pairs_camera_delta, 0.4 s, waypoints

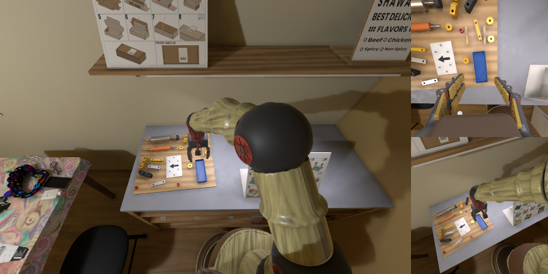R -35 108 844, 0 61 79, 100 -7 5, 78. Base. Camera 932, 0 -61 -79

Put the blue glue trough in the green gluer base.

position x=+6 y=+97 z=+129 rotation rx=+0.3 ry=-2.6 rz=-2.6 | base forward=+0 left=+0 turn_left=+0.0
